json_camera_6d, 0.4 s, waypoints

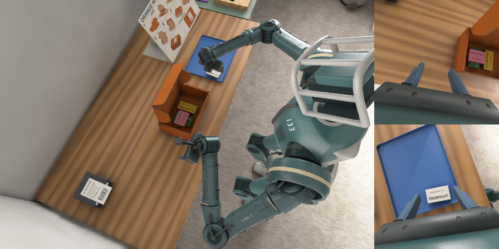R 140 -296 1332, 26 1 96, 87 42 -25, 81. L -9 109 1084, -41 18 89, 38 -86 35, 60. Base. Camera 1171, -6 -40 -91
{"right": {"position": [0.140, -0.296, 1.332], "rotation": [0.410, -0.907, -0.099, 0.873, 0.422, -0.246], "gripper": 0.081}, "left": {"position": [-0.009, 0.109, 1.084], "rotation": [-0.826, -0.485, -0.286, 0.382, -0.856, 0.349], "gripper": 0.060}, "base": [0.000, 0.000, 0.000]}

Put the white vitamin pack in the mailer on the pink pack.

{"right": {"position": [0.143, -0.280, 1.373], "rotation": [0.413, -0.906, -0.092, 0.873, 0.423, -0.242], "gripper": 0.081}, "left": {"position": [-0.009, 0.109, 1.084], "rotation": [-0.826, -0.485, -0.286, 0.382, -0.856, 0.349], "gripper": 0.060}, "base": [0.000, 0.000, 0.000]}
